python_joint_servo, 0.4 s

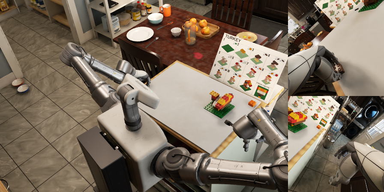R joints 104 87 -99 130 -112 59 -106, 503 -258 156, 0 0 -100, 100 0 0, 74, tips 11 6 134, 25 96 135, 7 96 135, -11 43 71. L joints 47 114 -92 124 34 -11 63, 452 540 32, 0 0 -100, -99 13 0, 26, tips 15 -29 134, 26 -71 135, 7 -71 135, -11 -43 65. Torso joints 710. Base. Camera -313 -732 1291, 38 64 -67, 80 -59 -11
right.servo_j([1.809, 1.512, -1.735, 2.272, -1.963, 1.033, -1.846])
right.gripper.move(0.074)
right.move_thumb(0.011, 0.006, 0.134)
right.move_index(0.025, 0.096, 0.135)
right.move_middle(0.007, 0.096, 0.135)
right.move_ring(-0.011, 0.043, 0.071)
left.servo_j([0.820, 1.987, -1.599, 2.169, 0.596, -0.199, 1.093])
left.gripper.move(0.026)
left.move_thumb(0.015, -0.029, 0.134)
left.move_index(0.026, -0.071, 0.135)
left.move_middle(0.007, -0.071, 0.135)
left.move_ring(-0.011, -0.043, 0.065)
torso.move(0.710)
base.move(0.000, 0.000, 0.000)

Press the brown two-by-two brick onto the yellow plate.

right.gripper.move(0.075)
right.move_thumb(0.012, 0.005, 0.134)
right.move_index(0.026, 0.096, 0.135)
right.move_ring(-0.011, 0.044, 0.071)
left.servo_j([0.836, 2.033, -1.410, 2.283, 0.941, -0.369, 0.880])
left.gripper.move(0.011)
left.move_thumb(0.018, -0.058, 0.124)
left.move_index(0.024, -0.056, 0.130)
left.move_middle(0.006, -0.056, 0.129)
left.move_ring(-0.011, -0.045, 0.061)
